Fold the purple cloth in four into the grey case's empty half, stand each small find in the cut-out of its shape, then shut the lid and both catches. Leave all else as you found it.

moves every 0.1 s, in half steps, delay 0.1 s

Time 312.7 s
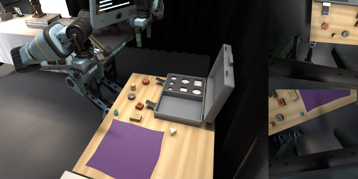C539 R454611401500600499453499412110e385589418 L509610487500600500454500411110e532590551

hold
R500494500 L500494500
R498482500e497480504 L498482500e496484501
R496466502e493460507 L496466502e492466503
R496452502500500498500e493448509 L496452502500500498500e488454503
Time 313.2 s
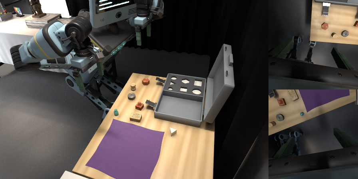C539 R453607401500600499453499412110e385585419 L509606487500600500454500411110e531586552

R498446500e497444510 L498446500e484452502
R500452500e499446508 L500452498e488456502
R502458500e499448506 L502458500e492458503
R502458500e499450504 L502458500e493458505
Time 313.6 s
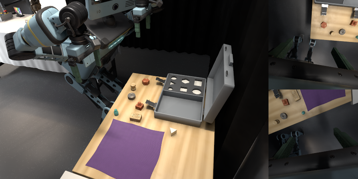C539 R453596401501600499453500412110e384573421 L508595487501600500454500411110e528576552

R500456498e501450506 L502456500e491456505
R500460498e501454506 L500460500e492460503
R502462500e501456504 L502464500e494462503
R502466500e500458502 L502466498e496462502
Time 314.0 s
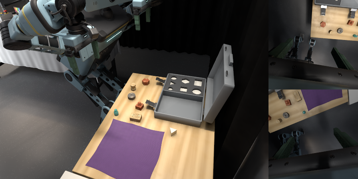C539 R453587401500600499453500412110e384563422 L509586487501600500454500411110e526567553

R502476500e498466500 L502476498500500502500e499470504
R502494498500500502500e502484498 L502492500
hold
hold
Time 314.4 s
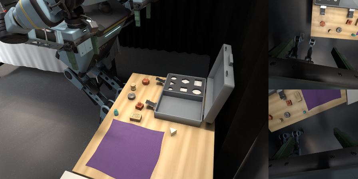C539 R454585401499600499453499412110e384558421 L509584487500600500454500411110e526563553

hold
hold
hold
R498500500
R496502499500502500500
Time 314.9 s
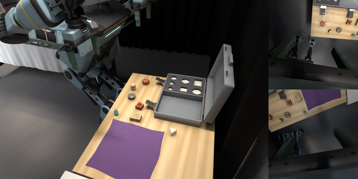C539 R454584401500600499453499412110e384558422 L509583487500600500454500411110e526563553

R490506497502506498500
R485510496502508498500
R481514494504508498500e482514498
R479518495504508498500e480514499
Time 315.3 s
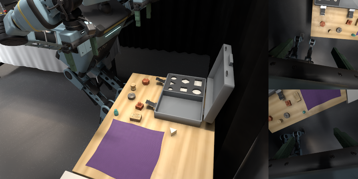C539 R451586400501600500449501414110e381561421 L509583487500600500454500411110e526563553

R477522497506510497500e475522497 L500500500
R477528497506512497500e475528495
R477532497508514497500e475534493
R478536499508514497500e475538491
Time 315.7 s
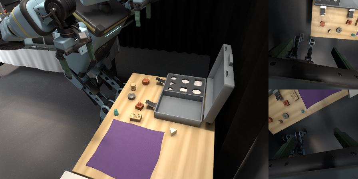C539 R446591399503600504443505418110e375567420 L509584487500600500454500411110e526563553

R480540503510512497500e475542491
R487544506510512497500e479546491
R491548511512512497500e482550488
R498550516512510498500e488554485
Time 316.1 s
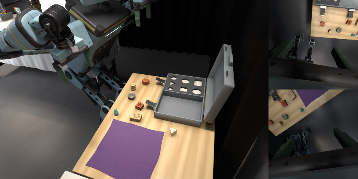C539 R442600400507599510435513425110e370578418 L509584487500600500454500411110e526563553

R505550520512508498500e494554485
R511552525512506498500e500556484
R518548532512504498500e506556483
R525546539510500499500e516558480
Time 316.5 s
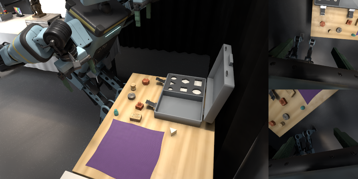C539 R443611404510598519431520431110e370589414 L509583487500600500454500411110e526563553

R532542542510498499500e522554479
R538538548508496499500e529548478
R541534551506494499500e538542479
R541528555504494501500e544540480
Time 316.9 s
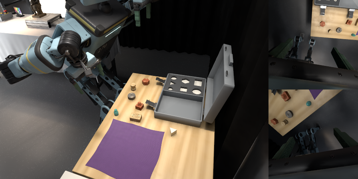C539 R450620413510596525432526431110e376600410 L509583487500600500454500411110e526563553

R542522557502492502500e548532480 Le500496502
R540518557498490500500e552522481
R540512561496488501500e556514481
R536510562494488503500e554506483
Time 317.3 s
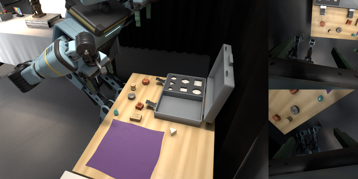C539 R459625426508596527436525427110e387606406 L509583487500600500454500411110e526563553

R529506557492488503500e557500487
R525504553490490501500e551494489
R522502550488490502500e551488491
R518502546488490502500e548482494
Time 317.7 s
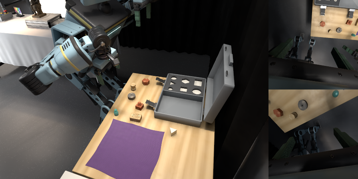C539 R466627438504598521442520421110e399604403 L509583487500600500454500411110e526563553

R513502541488490502500e544480496
R509500535486492502500e540480497
R508500531486494502500e536476499 Le500500500
R506500528488494502500e534476500
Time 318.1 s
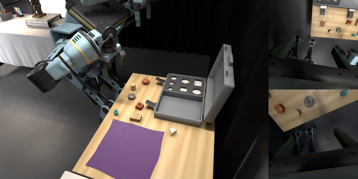C539 R469627446501599511447510416110e408600403 L509583487500600500454500411110e526563553

R503500522490494501500e525478505
R502500518490496501500e520478501
R502500514490498499500e516480502
R499500510492498499500
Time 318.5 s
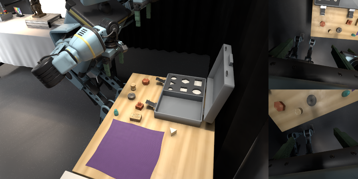C539 R470627451500600504450503414110e414595403 L509583487500600500454500411110e526563553

R499500506496498501500
R501500504498498500500
hold
hold
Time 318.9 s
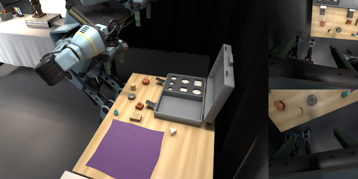C539 R470627452500600500451500413110e415594403 L509583487500600500454500411110e526563553

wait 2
B500497500
B501494501
B501492502
B502490502
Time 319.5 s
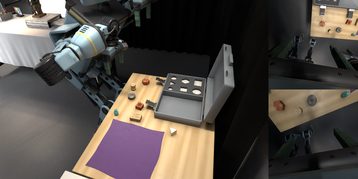C539 R469627451500600500451500413110e415594401 L509583486500600500454500411110e525563552

B502487502
B502484502
B503482503
B503480503
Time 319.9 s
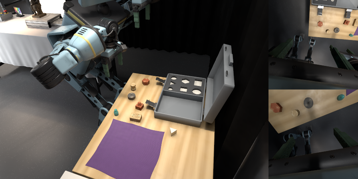C539 R468627446500600500452500412110e414594395 L507583481500600500455500411110e523563546

B503477504
B504475504
B504473504
B504471505
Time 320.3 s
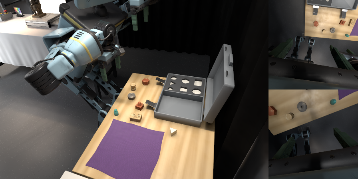C539 R466627436500600500453500412110e412594385 L504583472500600500456500410110e520563537

B505469505
B505468505
B505466505
B505465506
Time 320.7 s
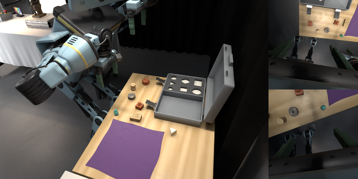C539 R463627424500600500454500411110e410594371 L501583460500600500457500410110e516563525

B506464506
B506463506
B506461506
B506460507
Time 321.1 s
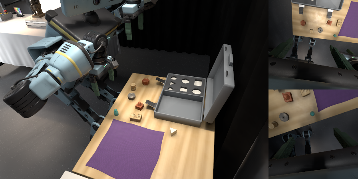C539 R460627410500600500456500410110e408594356 L498583447500600500459500409110e511563512

B506460507
B506460507
B506460506
B506460506
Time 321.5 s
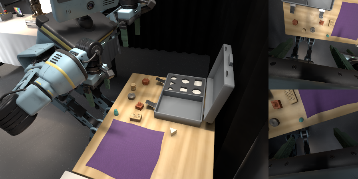C539 R457627394500600500458500409110e407594339 L494583432500600500460500408110e506563497

B506460507
B506460507
B506460506
B506461506
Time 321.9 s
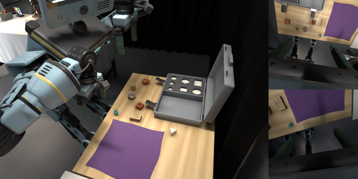C539 R455627378500600500459500409110e405594322 L491583417500600500462500407110e501563482

B506462506
B506463506
B505464506
B505465506
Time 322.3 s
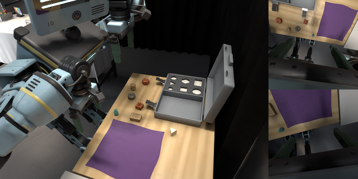C539 R453627363500600500461500408110e404594307 L488583402500600500464500407110e497563468

B505466506
B505468505
B505470505
B504472504
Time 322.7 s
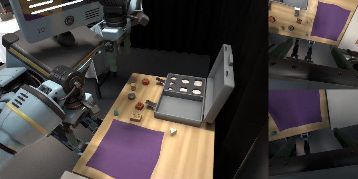C539 R451627350500600500462500407110e403594293 L486583389500600500465500406110e494563456

B504474504
B503476504
B503479504
B503481503
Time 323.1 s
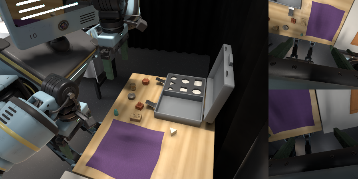C539 R450627340500600500464500407110e403594283 L484583380500600500467500406110e492563447

B503483503
B502485502
B502488502
B501490502
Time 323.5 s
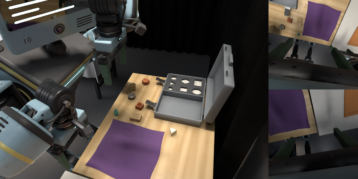C539 R449627333500600500464500407110e403594277 L483583373500600500467500405110e490563441

R500500502 B501493501
B501496500
hold
hold
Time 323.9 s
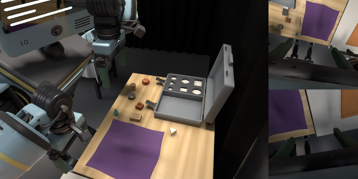C539 R449627331500600500465500406110e403594274 L483583371500600500468500405110e490563439

hold
hold
hold
R503506510500500498495
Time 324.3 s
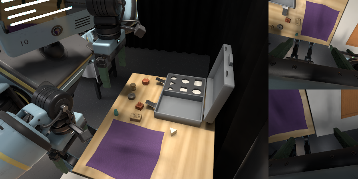C539 R449627331500600500465500406110e403594275 L483583371500600500468500405110e490563439

R507514521500500498485
R510522535498500496500
R514528545498500496488
R515532551499500494500
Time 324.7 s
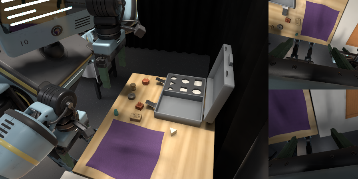C539 R451632338502600499465500406083e410594276 L483583371500600500468500405110e490563439

R517534552499500494489
R517534552497500494500
R517534552497500494489
R517534554499500494500e558504529
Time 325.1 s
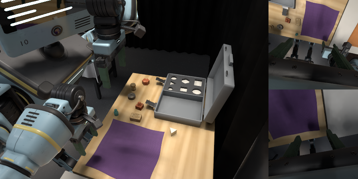C539 R455639349507600497464500407061e423596281 L483583371500600500468500405110e490563439

R515534555499500494488e559502535
R515534555497500492500
R517534552497500492491 L502504500500500500494
R516532548499500494500 L507522495500500498500e503500506
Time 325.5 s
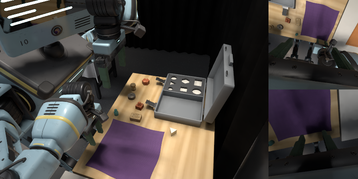C539 R459647361511599495464499407040e436597290 L483584371500600500468500405110e490563439

R513528543499500496496 L516542486497500494484e507504509
R510520533499500496500 L526566479497502492500e515520506
R507512521 L533584476497502490489e520532501
R503506510 L539592473497500490500
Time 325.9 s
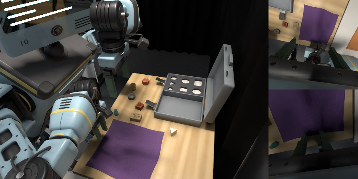C539 R461651368514599494464500407036e444599296 L488597367506600498467500406083e493567440

L539592471495500489489
L537594471495502489500
L537594471495502489489
L537594471497502488500e511540493
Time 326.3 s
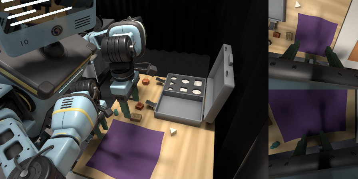C539 R461651369514599495464500407036e444599296 L496617361514599495466500406061e497577439

L537592471497502488490
L537592473495502489500
L537594473495502489489
L537592471495502489500
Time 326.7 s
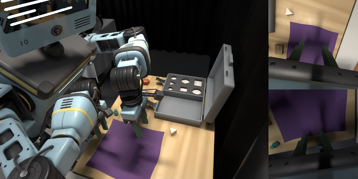C539 R461651369514599495464500407036e444599296 L504638355522597492464500407039e499587436

L533586474497500490496e498538482
L526566481497500492500
L517540488497500494500
L509520493
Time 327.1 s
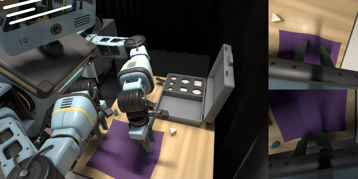C539 R461651369513599495464500407036e444599296 L509652351527596490464500407035e498594433

hold
hold
hold
hold
R502526502 L501524504
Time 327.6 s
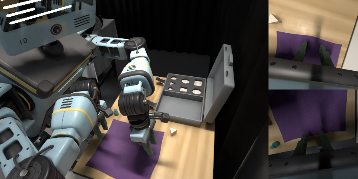C539 R461651369513599495464500407036e444599296 L510653350527596490464500407035e498594433

R502552504 L501550506
R501558506 L503556506
R501548506 L502546504
R500540502 L500536502
